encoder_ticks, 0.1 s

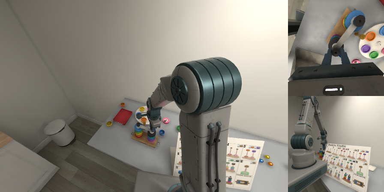R joints -31 18 -7 128 5 35 85, 405 160 170, -1 0 -100, 90 43 -1, 25. Torso joints 610. Base. Camera 7 162 781, 75 10 -65, 13 -99 0
1696,2253,1967,3501,2101,2445,3011,25,610,0,0,2048

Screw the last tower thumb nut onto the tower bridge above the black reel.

1697,2257,1967,3502,2102,2439,3010,0,610,0,0,2048
